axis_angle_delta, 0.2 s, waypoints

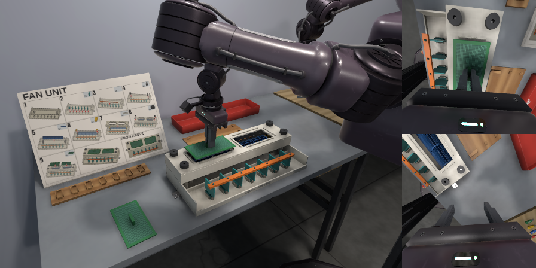R 399 -157 215, 0 0 -100, 77 -64 0, 70. L 454 211 113, 0 0 -100, 98 -17 0, 7. Base. Camera -76 700 569, 66 -56 -51, -65 -76 1

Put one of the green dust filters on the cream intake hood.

right position: 0.0 0.0 0.0
left position: 0.0 0.2 -0.5; gripper: 0.0
base: 0.0 0.0 0.0
